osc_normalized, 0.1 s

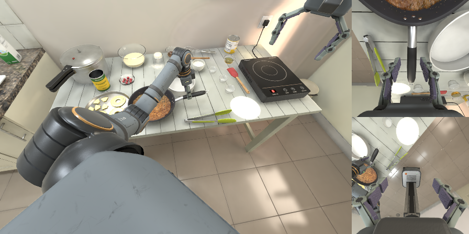R 605 34 438, 0 0 -100, 0 -100 0, 106. L 570 344 92, 15 -13 -98, 64 77 0, 50. Camera 109 48 656, 43 36 -83, 64 -77 0

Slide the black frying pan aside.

[0.000, 0.000, 0.000, 0.000, 0.000, 0.000, -1.00, -0.002, 0.001, -0.040, -0.002, -0.002, -0.006, 0.05]
